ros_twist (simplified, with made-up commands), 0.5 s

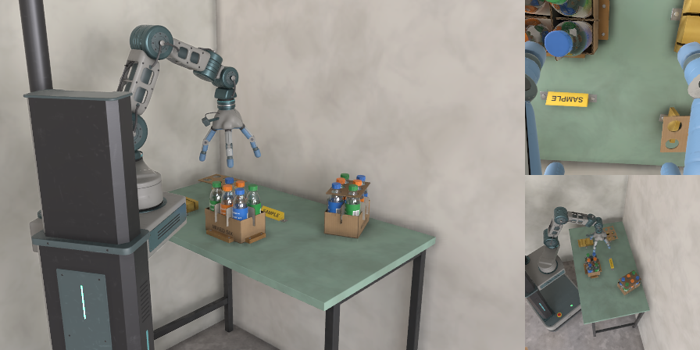R 521 -109 216, 4 -4 -100, 95 32 3, 160, tips 0 -94 157, 92 0 157, 0 93 157, -93 0 157. Base. Camera -1210 -688 696, 92 25 -29, 26 -97 -1

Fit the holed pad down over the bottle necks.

twist: {linear: {x: 0.250, y: 0.119, z: -0.002}, angular: {x: 0.05, y: 0.08, z: 0.05}}
gripper: {position: 0.160}
thumb: {thumb_x: 0.000, thumb_y: 0.000, thumb_z: 0.000}
index: {index_x: 0.000, index_y: 0.000, index_z: 0.000}
middle: {middle_x: 0.000, middle_y: 0.000, middle_z: 0.000}
ring: {ring_x: 0.000, ring_y: 0.000, ring_z: 0.000}
cmd_vel: {linear: {x: 0.000, y: 0.000}, angular: {z: 0.000}}
